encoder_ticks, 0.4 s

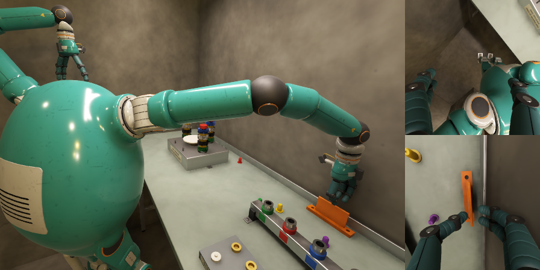R joints 80 110 -121 55 138 -59 -13, 215 -812 97, 10 -9 -99, 74 -66 13, 18, tips 0 -17 144, 12 18 146, -12 18 145. L joints 35 137 20 119 -25 101 -45, 188 266 427, 0 0 -100, 0 -100 0, 126, tips 0 75 145, 12 -74 147, -12 -74 147. Torso joints 483. Base. Camera -448 -572 489, 89 32 -33, 35 -94 3
2962,3302,671,2674,3614,1379,1903,18,0,-17,144,12,18,146,-12,18,145,2443,3605,2276,3405,1763,3199,1532,126,0,75,145,12,-74,147,-12,-74,147,483,0,0,2048

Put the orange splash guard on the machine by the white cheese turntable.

2970,3303,681,2691,3598,1382,1930,25,0,-21,145,12,20,147,-12,21,148,2440,3608,2277,3404,1763,3198,1531,126,0,75,145,12,-74,147,-12,-74,147,483,0,0,2048
